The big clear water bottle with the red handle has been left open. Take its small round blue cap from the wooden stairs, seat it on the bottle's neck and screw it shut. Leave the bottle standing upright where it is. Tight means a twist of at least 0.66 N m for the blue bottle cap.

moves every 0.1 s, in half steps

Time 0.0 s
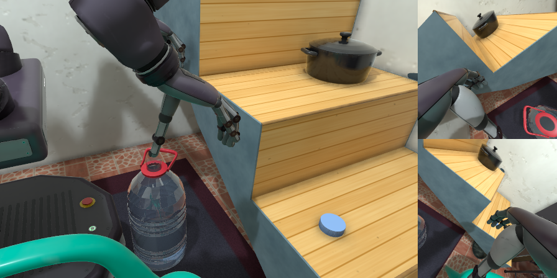C531 R491568358500600500590500544114t515476637i521609641m504609641r487610636l472611618e425437324 L463562454500600500410500456114t515524637i521391641m504391641r487390636l472389618e384440468

R498504500 L498502500
hold
Ri501500500r500488501l500497502
Ri502500500m501500500r501451491l498472508
Ri502500500m502500500r502429464l501433494
Ri502500500m502500500r504440438l505424460
Rr503471451l507454439
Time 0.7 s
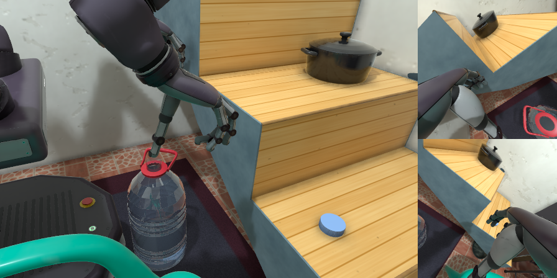C531 R491568358500600500590500544114t515475637i523609641m506609641r490538600l473543611e425437324 L463562454500600500410500456114t515524637i521391641m504391641r487390636l472389618e384440468

Rr502494476l504488453
Rr500499492l502501483
Rt500501500i500499500m500499500r500501493l501501494
R514508502500498500500t500511502i500488500m500488500 L487506516496496499500
R540518503500492500500t500513502 L469512539490488498500
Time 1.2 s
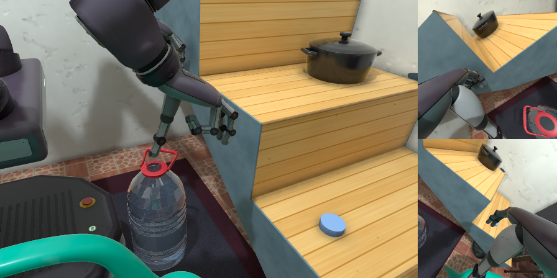C531 R492568358500600500589500545114t515477638i524606641m506606641r491532570l478531563e426437324 L463562454500600500410500455114t515524637i521391641m504391641r487390636l472389618e384440468

R572528504500486500500t500515502i500489500m500488500 L445522572483480495500
R598538506500482500500t500506502i499500500m500499500 L427530597477472494500
R616544508500480498500t500510504i499495501m500495500r500500498l500501498 L414536611471468493500
R625546507500478498500t500502499i500496500r500500501l500501500 L407538618468464495500
R629546508500478498500t499500500i500494500m500494500r500500499l500501500 L403540619468464495500
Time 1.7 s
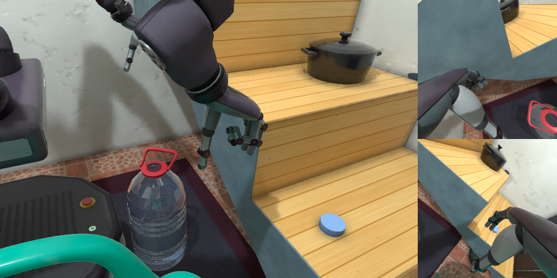C531 R510575360499600500584500554084t515495642i523594641m506594641r492532569l478532561e443445329 L450567470505599485419495441114t515524637i521391641m504391641r487390636l472389618e374439474

R631546508500476498500t500514501i500488499m500487498r500501497l500501498 L403540619468464495500
R631548508500476498500t500498498i500500499m500499500r500500501l500499501 L403540619468464495500
R629550508500476498500t500493497m500503500 L403540617470464495500
R627554505500478498500t500489497r500499503l500499502 L411538609472466495500
R625558505500478498500t500497498i500502500e587598539 L421534596477470494500
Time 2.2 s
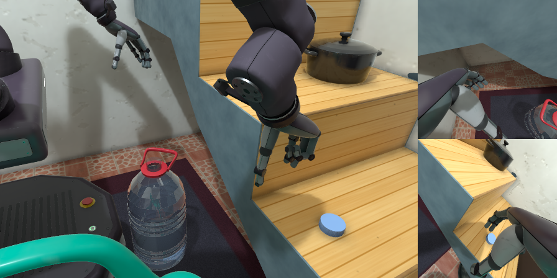C531 R536584361499600500574500567086t515491640i523592640m506591640r492532570l478531562e462460336 L432574492514593467435483425114t515524637i521391641m504391641r487390636l472389618e364441481

R623564507500478498500t500501499e583610538 L440528569483478495500
R620568508500476498500t500501500e579622536 L463518540e484510520
R616574508500476498500e573634526 Le495504505
R609580504500478498500
R597580504500480498500
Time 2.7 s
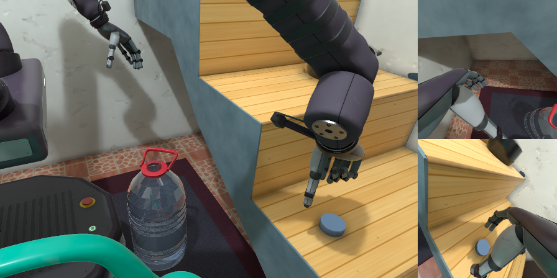C531 R559597363499600500562500578085t515492640i523592640m506592640r492532571l478531562e478484343 L425577501520590461442479421114t515524637i521391641m504391641r487390636l472389618e360444486

R581574503500482498500
R557556501
hold
L498504500
R504504501
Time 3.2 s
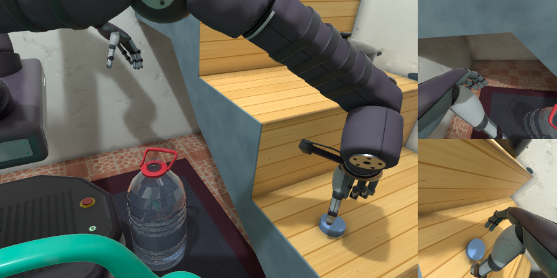C531 R570607363499600500556500583085t515492640i523592640m506592640r492532571l478531562e484503345 L425577501520590461442479421114t515524637i521391641m504391641r487390636l472389618e360444485

hold
hold
hold
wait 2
L498506498
hold
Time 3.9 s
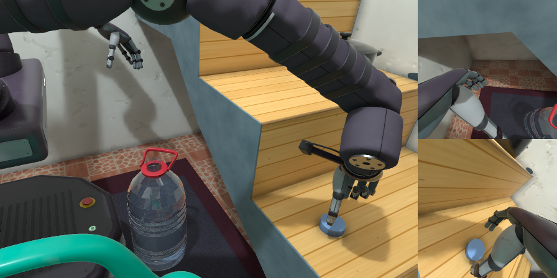C531 R570608364500600500556500583085t515492640i523592640m506592640r492532571l478531562e484504345 L425577501520590461442479421114t515524637i521391641m504391641r487390636l472389618e360444486

hold
hold
hold
R502514498t500504500i500494500m500495500
R505530497
R505550495500498500500t500504500i500494500m500495500
